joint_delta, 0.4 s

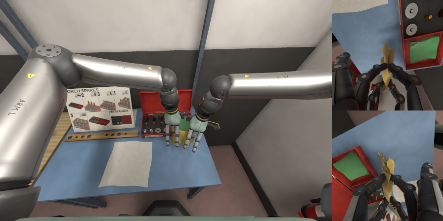R joints 110 40 -113 120 -64 8 2, 464 -132 159, 3 17 -98, -98 21 1, 0, tips 0 -12 146, 23 84 143, 0 5 148, -23 78 145. L joints 107 10 -108 99 -63 16 -12, 484 -51 172, -3 -17 -99, 98 -22 1, 0, tips 0 10 145, 23 -88 140, 0 -7 148, -23 -88 140. Torso joints 790. Base. Head 0 45. Camera 137 -2 669, 70 0 -71, 0 -100 0

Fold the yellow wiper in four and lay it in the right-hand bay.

R507502486473505523402501t500512495i500504497m500482491r500501499 L492493512500490482577500t500494498i500500501m500510495r500500500 B500500500
